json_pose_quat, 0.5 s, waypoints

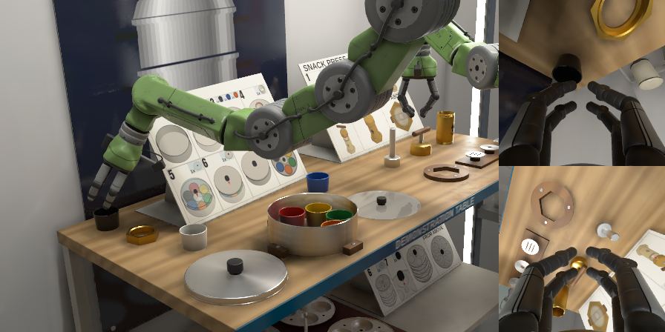R 593 -284 146, 0 0 -100, 68 73 0, 13, tips 18 -14 146, 18 14 147, -18 14 146, -18 -14 146. L 638 565 84, 26 46 -85, -87 49 0, 15, tips 18 16 146, 18 -16 146, -18 -16 146, -18 15 146. Base. Camera -659 868 562, 84 -43 -31, -47 -88 -6
{"right": {"position": [0.593, -0.284, 0.146], "rotation": [0.000, -0.364, -0.931, 0.000], "gripper": 0.013, "thumb": [0.018, -0.014, 0.146], "index": [0.018, 0.014, 0.147], "middle": [-0.018, 0.014, 0.146], "ring": [-0.018, -0.014, 0.146]}, "left": {"position": [0.638, 0.565, 0.084], "rotation": [0.236, -0.486, 0.830, 0.137], "gripper": 0.015, "thumb": [0.018, 0.016, 0.146], "index": [0.018, -0.016, 0.146], "middle": [-0.018, -0.016, 0.146], "ring": [-0.018, 0.015, 0.146]}, "base": [0.000, 0.000, 0.000]}

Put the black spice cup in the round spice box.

{"right": {"rotation": [0.001, -0.365, -0.931, -0.001]}, "left": {"position": [0.649, 0.580, 0.059], "middle": [-0.018, -0.015, 0.146], "ring": [-0.018, 0.014, 0.146]}}
